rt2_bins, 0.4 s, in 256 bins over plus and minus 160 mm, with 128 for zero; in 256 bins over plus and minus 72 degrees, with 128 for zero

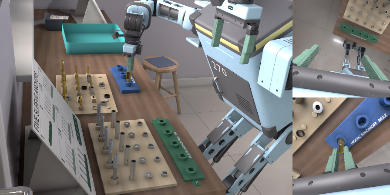R 369 -337 104, 0 -1 -100, -62 -79 0, 14. L 368 278 419, 0 0 -100, 0 -100 0, 110. Base. Camera 907 907 689, -40 -79 -47, -91 41 9

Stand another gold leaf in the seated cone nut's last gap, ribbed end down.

0 128 128 128 128 128 128 196 128 128 128 128 128 128 0 128 128 128
